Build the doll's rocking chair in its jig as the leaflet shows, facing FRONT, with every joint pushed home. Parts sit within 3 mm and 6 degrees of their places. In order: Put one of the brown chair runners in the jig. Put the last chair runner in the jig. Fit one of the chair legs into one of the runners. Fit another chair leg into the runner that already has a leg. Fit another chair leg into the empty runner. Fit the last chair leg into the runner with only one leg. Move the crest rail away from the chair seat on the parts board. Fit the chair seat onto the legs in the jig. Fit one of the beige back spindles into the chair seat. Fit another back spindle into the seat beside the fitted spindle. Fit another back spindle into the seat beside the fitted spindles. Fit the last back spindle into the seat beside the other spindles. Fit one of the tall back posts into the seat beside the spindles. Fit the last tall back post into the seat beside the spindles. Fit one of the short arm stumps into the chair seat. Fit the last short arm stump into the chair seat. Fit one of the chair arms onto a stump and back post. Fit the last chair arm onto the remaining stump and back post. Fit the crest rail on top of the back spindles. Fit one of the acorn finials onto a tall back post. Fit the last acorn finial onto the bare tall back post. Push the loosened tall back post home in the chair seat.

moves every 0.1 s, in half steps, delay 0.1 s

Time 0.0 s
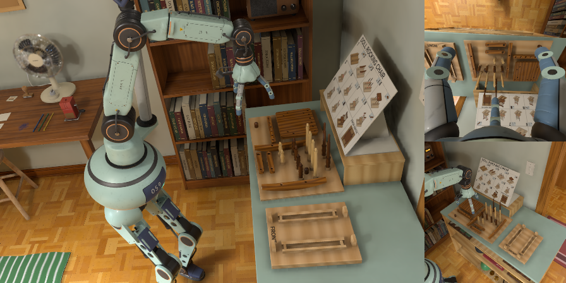C539 R504706558500600500548500588142t500418647i571541647m429541647e418625551

hold
R500492500
R501476498e500478500
R504460498498500499500e502456501
R507452498e502444501
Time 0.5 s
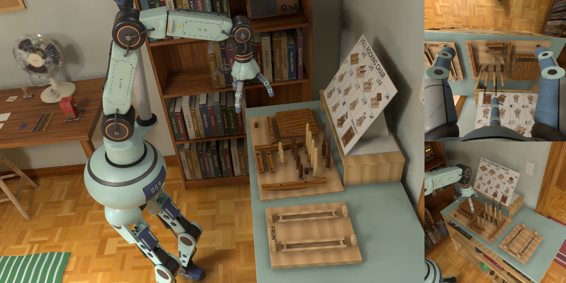C539 R504702558501600499548500588142t500418647i571541647m429541647e418623551

R504462498e502448501
R497474500e503452502
R495490504502500501500e502472501
R496502502
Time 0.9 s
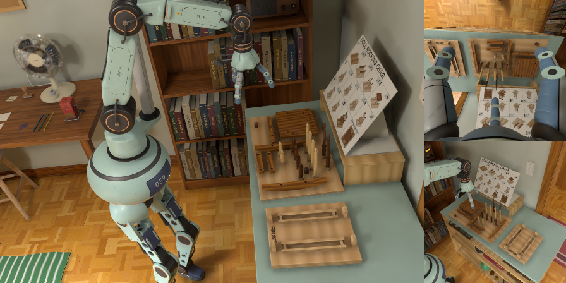C539 R504694557501600499548500588142t500418647i571541647m429541647e418612552

hold
hold
hold
hold
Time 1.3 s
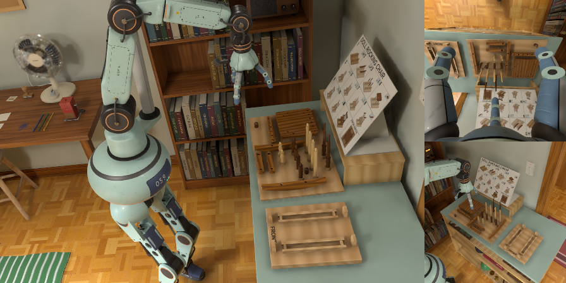C539 R503695558501600500548500588142t500418647i571541647m429541647e419611552

B503497506
B510492519
B518485534
B525479547
